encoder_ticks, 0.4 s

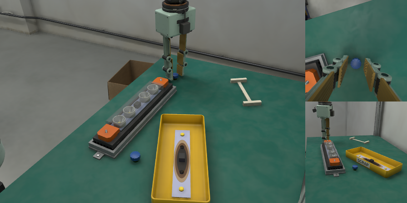R joints 39 50 103 0 27 -104, 637 -491 36, -1 0 -100, 91 -42 -1, 43. Torso joints 166. Camera -242 -914 578, 70 42 -57, 49 -87 -4
2491,2622,3217,2046,2357,864,43,166

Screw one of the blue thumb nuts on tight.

2491,2621,3217,2046,2357,864,21,166
